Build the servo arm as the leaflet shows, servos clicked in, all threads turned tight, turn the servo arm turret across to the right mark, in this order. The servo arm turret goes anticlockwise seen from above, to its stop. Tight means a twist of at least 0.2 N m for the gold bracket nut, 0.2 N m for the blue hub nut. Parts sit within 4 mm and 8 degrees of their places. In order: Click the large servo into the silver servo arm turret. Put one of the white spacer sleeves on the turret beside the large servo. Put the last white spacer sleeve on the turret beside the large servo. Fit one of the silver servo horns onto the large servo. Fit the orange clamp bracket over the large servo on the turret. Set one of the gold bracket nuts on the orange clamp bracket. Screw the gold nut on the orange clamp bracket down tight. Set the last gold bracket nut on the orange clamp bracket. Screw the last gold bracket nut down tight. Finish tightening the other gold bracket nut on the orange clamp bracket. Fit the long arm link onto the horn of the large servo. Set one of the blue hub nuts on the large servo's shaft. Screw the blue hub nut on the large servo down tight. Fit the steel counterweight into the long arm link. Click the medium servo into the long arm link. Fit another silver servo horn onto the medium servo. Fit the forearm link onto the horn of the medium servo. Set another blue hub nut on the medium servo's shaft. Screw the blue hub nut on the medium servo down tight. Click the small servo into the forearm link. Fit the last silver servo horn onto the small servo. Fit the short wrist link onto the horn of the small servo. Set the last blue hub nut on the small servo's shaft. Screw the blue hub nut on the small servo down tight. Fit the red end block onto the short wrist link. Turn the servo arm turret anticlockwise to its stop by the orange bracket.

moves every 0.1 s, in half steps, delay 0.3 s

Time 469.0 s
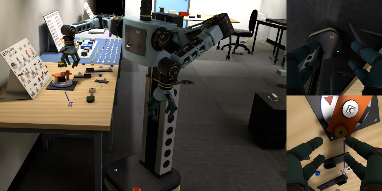C522 R393635707503600508408500538036t518474631i519526631m481525631r481474631e438572762 L526633534495598517404500472054t519535631i519465631m481465631r481535631e584542563

R492538502500476500500
R497530501
hold
hold
hold
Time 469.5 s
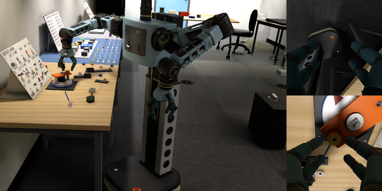C522 R387641707499600509401500486036t518474631i519526631m481525631r481474631e435572761 L526633534495598517404500472054t519535631i519465631m481465631r481535631e584542563

hold
Rt500505500i500495500m500495500r500506500
hold
Rt500505500i500495500m500495500r500506500
Rt500505500i500495500m500495500r500506500
Rt500505500i500495500m500495500r500506500
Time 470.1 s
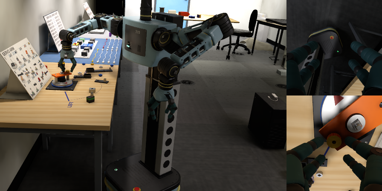C522 R387643707498600509401500486031t518477631i519524631m481523631r481477632e434572761 L526633534495598517404500472054t519535631i519465631m481465631r481535631e584542563

Rt500502500i500495500m500495500r500506500
Rt500499500i500499500m500495500r500506500
Rm500495500r500505500
Rm500495500
Rt500512496i500483494m500486494r500515493
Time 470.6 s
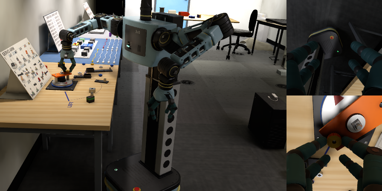C522 R387643707498600509401500486022t518481631i519519632m481516631r481486631e434572761 L526633534495598517404500472054t519535631i519465631m481465631r481535631e584542563

Rt500522491i500468484m500473484r500528483
Rt500528486i500460474m500467475r500534474
R504498502500510500500t500527486m500470478r500530477
R505498503497528501500t500527486i500460474m500470478r500530477
R511498501497554501500
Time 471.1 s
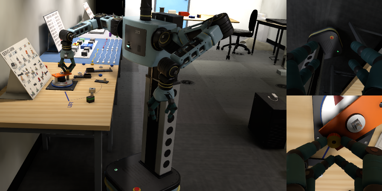C522 R387643707498600509401500486018t518483631i519517631m481506628r481496628e434572761 L526633534495598517404500472054t519535631i519465631m481465631r481535631e584542563

R513498500497576501500
R516498500498592499500
R514498499498600499500e503506499
R511498492500596500500
R507498490500586500500
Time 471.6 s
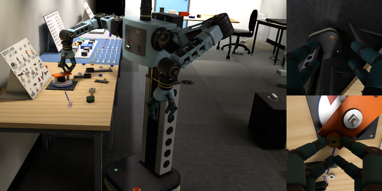C522 R388643707500600508400499509018t517483630i519517631m481506628r481496628e435572761 L526633534495598517404500472054t519535631i519465631m481465631r481535631e584542563

R503498486500564500500i500465476
hold
hold
hold
Rt502521489i500470479m500471479r500529478
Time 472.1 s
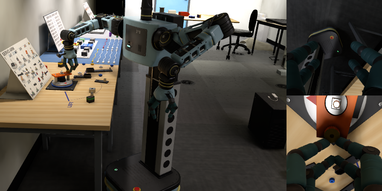C522 R393643708506600507426500568005t517487629i519509629m481506628r481496628e436572762 L526633535495599516404500472054t519535631i519465631m481465631r481535631e583542563

hold
Rt501516492i500477486m500478486r500523485
R485498485t501506498i500492496m500492496r500508496
Rt500499500i500501500m500501500r500499500
Rt501497500i500502500m500503500r500497500
Rt501496500i500503500m500504500r500495500
Rt502489500i500511500m500514501r500484501
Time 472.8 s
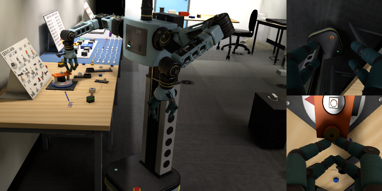C522 R393643708507600507429500570006t516487629i519510629m481506628r481496628e435572761 L526633535495599516404500472054t519535631i519465631m481465631r481535631e583542562

Rt502489500i500512500m500515502r500483502
Rt502490501i500511501m500513502r500486502
Rt501499501i500505501
Rt501503501i500501501m500504501
R502498501r500498500
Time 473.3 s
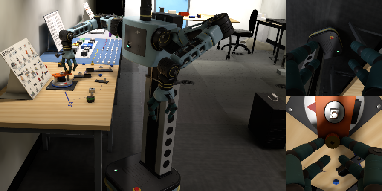C522 R391643706506600506429500570027t517476630i519519630m481515629r481485629e434572761 L526633534495598517404500471054t519535631i519465631m481465631r481535631e584542563

R502490501t500502500
R502480501m500501500r500499500
R502472501
R502468501
R502476501
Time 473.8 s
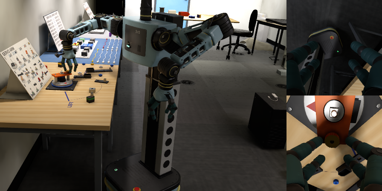C522 R391643706506600506429500570037t519473631i519526631m481525631r481475631e435572761 L526633534495598517404500472054t519535631i519465631m481465631r481535631e584542563

hold
hold
hold
hold
R499494502500490500500t500501500
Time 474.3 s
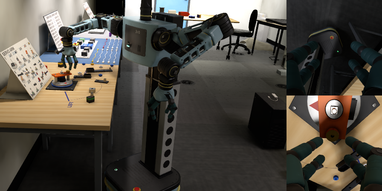C522 R391638706506600506429500570036t518474631i519526631m481526631r481474631e436572762 L526633534495598517404500472054t519535631i519465631m481465631r481535631e584542563

R497488501500474500500
R495488502499450502500
R492494502500426500500
R491500504500410500500e499504497
R491506504500404500500
R491512504500418500500
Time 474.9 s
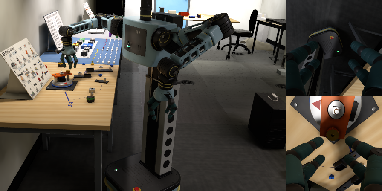C522 R390636706505600507421500561036t518475631i519526631m481526631r481474631e436572761 L526633534495598517404500472054t519535631i519465631m481465631r481535631e584542563

R494518503500436500500
R496528503500460500500
R499534502
R500528500
hold
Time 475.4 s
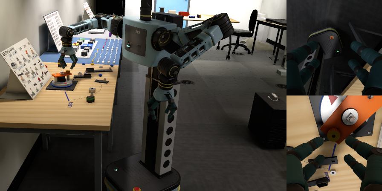C522 R388638707501600508400500507036t518475631i519526631m481526631r481474631e435572761 L526633534495598517404500472054t519535631i519465631m481465631r481535631e584542563

hold
hold
hold
Rt500505500i500495500m500495500r500505500
R504500502
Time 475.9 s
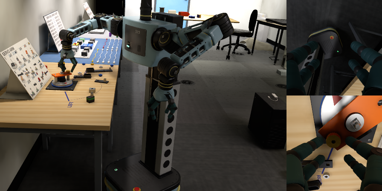C522 R388643707500600508400500498036t518475631i519526631m481526631r481474631e434572761 L526633534495598517404500472054t519535631i519465631m481465631r481535631e584542563

Rt500505500i500495500m500495500
Rt500505500i500495500m500495500r500504500
Rt500505500i500495500m500495500r500504500
Rt500501500i500495500m500495500r500504500
Ri500499500m500495500r500504500
Rm500495500r500504500
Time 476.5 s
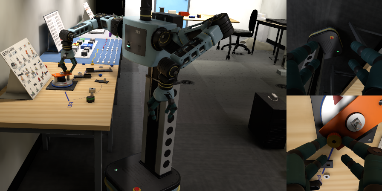C522 R388643707500600508400500498024t518481631i519521631m481520631r481479631e435572761 L526633534495598517404500472054t519535631i519465631m481465631r481535631e584542563

Rm500495500r500504500
Rm500496500r500504500
Rr500504500
Rt500507498i500490497m500492497r500507498
Rt500517493i500474488m500478488r500521489
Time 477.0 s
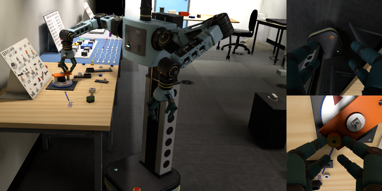C522 R388643707500600508400500498023t518481632i519520632m481513631r481485631e435572761 L526633534495598517404500472054t519535631i519465631m481465631r481535631e584542563

Rt500526487i500462477m500467477r500532478
R502500501500510500500t500527485i500460474m500470476r500530477
R506498501500530500500t500527485i500460474m500470477
R510498499499554502500t501527486r500530478
R513498498499576502500
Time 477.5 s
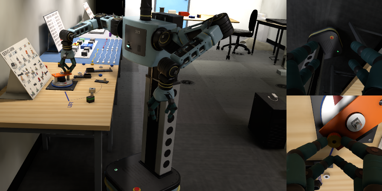C522 R388643707500600508400500498018t518483631i519517631m481504628r481494628e435572761 L526633534495598517404500472054t519535631i519465631m481465631r481535631e584542563

R514498496500592500500e501508498
R511498492500600500500
R508498489500596500500
R505498487499584502500i500463476
R499498486499564502500
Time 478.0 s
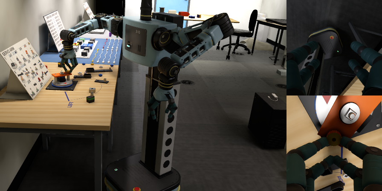C522 R391643707503600508409500541016t518484630i519516631m481504628r481494628e435572761 L526633534495598517404500472054t519535631i519465631m481465631r481535631e584542563

hold
hold
Rt501522488i500471479m500471478r500529479
Ri500471480m500472479r500528480
hold
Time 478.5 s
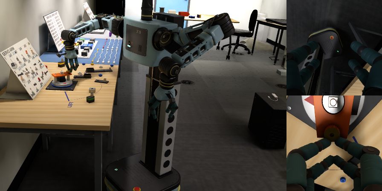C522 R394643707507600506438500578005t517487629i519509629m481504628r481494628e436572762 L526633535495599516404500472054t519535631i519465631m481465631r481535631e584542563

Rt501516492i500478486m500478486r500522486
R484498487t501506498i500492496m500492496r500508496
Rt500499500i500501500m500501500r500499500
Rt501497500i500502500m500503500r500497500
Rt501496500i500503500m500505500r500496500
R489500492t502490500i500511500m500516501r500486501
Rt502490500i500512500m500517502r500485502
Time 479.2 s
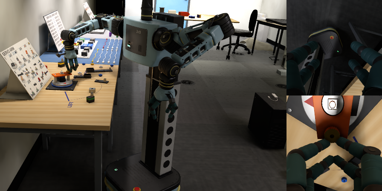C522 R394643706507600506438500579010t516485630i519512629m481505628r481493628e435572761 L526633534495598516404500472054t519535631i519465631m481465631r481535631e583543562

Rt502490500i500511501m500514502r500488502
Rt502499501i500505501r500493502
Ri500501501m500504501r500496501
Rt500504500i500499500
R502490501
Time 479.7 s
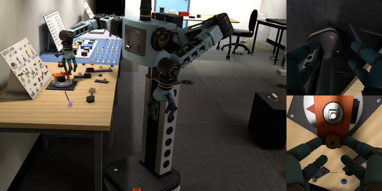C522 R391643705506600505438499579038t518471631i519525630m481521630r481478630e434572761 L525633534495598517404500471054t519535631i519465631m481465631r481535631e584542563

R502480501m500501500
R502470501
R502468501
R502476501
hold
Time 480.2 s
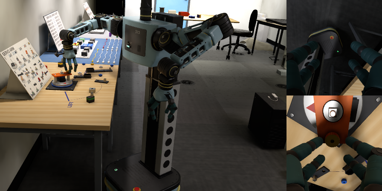C522 R392642705506600505438500579036t518474631i519526631m481525631r481475631e435572761 L526633534495598517404500472054t519535631i519465631m481465631r481535631e584542563

hold
hold
hold
R506494515500490500500
R511490531500476500500
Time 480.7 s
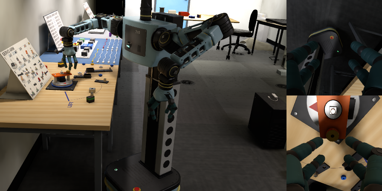C522 R392637705506600505438499579036t518474631i519526631m481526631r481474631e436572762 L526633534495598517404500472054t519535631i519465631m481465631r481535631e584542563

R514492549500448500500e546504520
R513496555500422500500e550508521
R501502532501404498500
R487504500501398498500
R476510469501410498500
R472516455500428500500
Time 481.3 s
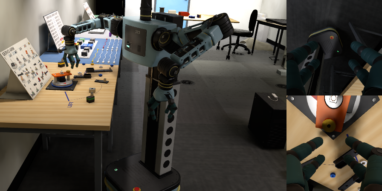C522 R393636710505600506426500567036t518474631i519526631m481526631r481474631e442573764 L526633534495598517404500472054t519535631i519465631m481465631r481535631e584542563

R479528463500456500500
R489534478
R499528493
hold
hold
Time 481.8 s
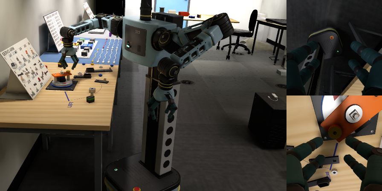C522 R389639707501600508400500509036t518474631i519526631m481526631r481474631e436572762 L525633534495598517404500472054t519535631i519465631m481465631r481535631e584542563

hold
hold
R500500500t500504500i500496500m500495500r500505500
hold
R500502500t500504500i500496500r500505500
Rt500504500i500496500m500495500r500505500
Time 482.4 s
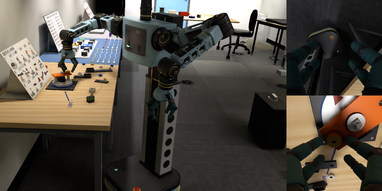C522 R389643706501600508400500506036t518474631i519526631m481526631r481474631e434572761 L526633534495598517404500472054t519535631i519465631m481465631r481535631e584542563

Rt500504500i500496500r500505500
Rt500504500i500496500m500496500r500505500
Rt500499500i500496500m500496500r500505500
Ri500496500m500496500r500505500
Ri500501500m500496500r500505500
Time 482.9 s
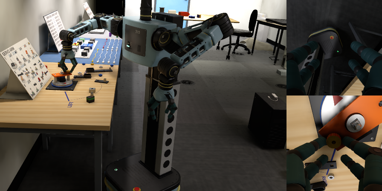C522 R389643706501600508400500506024t518480631i519520631m481519631r481482631e434572761 L526633534495598517404500472054t519535631i519465631m481465631r481535631e584542563

Rm500496500r500504500
Rm500496500
Rt500510497i500483494m500486494r500514493
Rt500521491i500468484m500473484r500528483
Rt500502499i500496499m500498499r500503499
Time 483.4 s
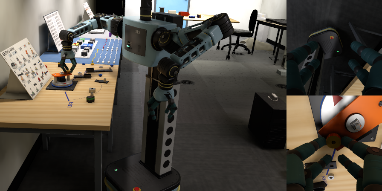C522 R389643706501600508400500506024t518479631i519519631m481513631r481489631e434572761 L525633534495598517404500472054t519535631i519465631m481465631r481535631e584542563

Rt500511496i500482492m500486493r500514493
Rt500521490i500468482m500473482r500527482
Rt500526487i500462476m500467476r500532475
hold
R504498502500506500500r500531476
R504498500500516500500
R506498501499530502500
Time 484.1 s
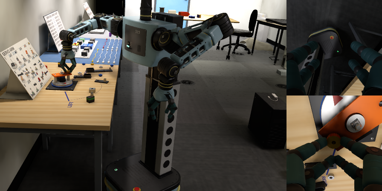C522 R389643706501600508400500506018t518482629i519516630m481506628r481496628e434572761 L526633534495598517404500472054t519535631i519465631m481465631r481535631e584542563

R509498500499542502500
R509498500500550500500
R509498500500556500500e503508499
R509498500500558500500
R512498502500558500500
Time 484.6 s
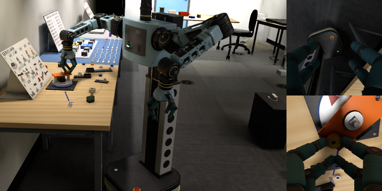C522 R390643706501600508402499522018t517482629i519516630m481506628r481496628e434572761 L526633534495598517404500472054t519535631i519465631m481465631r481535631e584542563

R511498504500554500500
R511498501498548499500
R507498499498536499500
hold
hold
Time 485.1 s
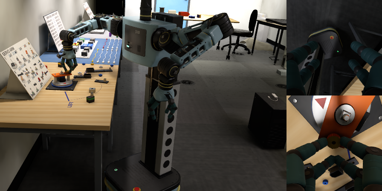C522 R391643705504600507418499557017t518483629i519516630m481506628r481496628e434572761 L526633534495598517404500472054t519535631i519465631m481465631r481535631e584542563

hold
hold
R503500504500514500500
R504500502500526500500
R504498500500540500500
R505498498500550500500
